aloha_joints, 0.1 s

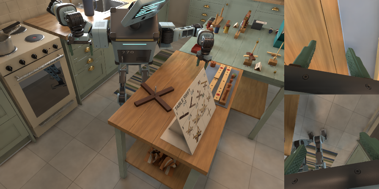R joints 26 127 31 116 132 -91 39, 385 -332 1066, 0 0 -100, 0 -100 0, 110. L joints 132 127 -91 134 -90 97 -51, 214 528 847, 0 1 -100, 85 52 0, 62. Torso joints 308. Base. Camera 1442 -34 1661, -74 6 -67, 6 100 3
[2.298, 2.209, -1.590, 2.339, -1.571, 1.697, -0.891, 0.57, 0.460, 2.221, 0.542, 2.019, 2.308, -1.581, 0.676, 1.00, 0.308, 0.000, 0.000, 0.000]

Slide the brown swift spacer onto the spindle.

[2.285, 2.301, -1.559, 2.237, -1.582, 1.707, -1.087, 0.57, 0.462, 2.223, 0.543, 2.016, 2.310, -1.584, 0.676, 1.00, 0.307, 0.000, 0.000, 0.000]
